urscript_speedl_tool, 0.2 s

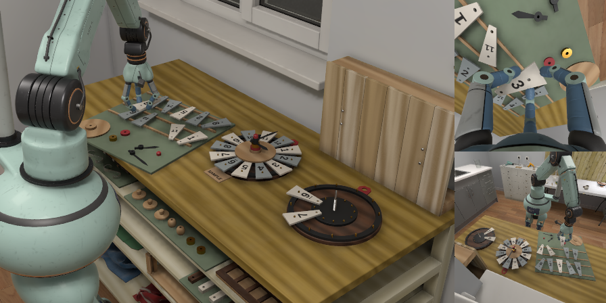R -279 858 1731, 0 100 0, -96 0 28, 39, tips 0 -27 146, 23 13 145, -25 14 146. Base. Camera 974, 0 51 86, 100 0 0

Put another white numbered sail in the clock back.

speedl(in_tool([0.000, 0.000, 0.000, 0.00, 0.00, 0.00]), a=5)
rq_move(212)
set_thumb([0.000, 0.000, 0.000])
set_index([0.000, 0.000, 0.000])
set_middle([0.000, 0.000, 0.000])
set_base([0.001, -0.155, -0.01])
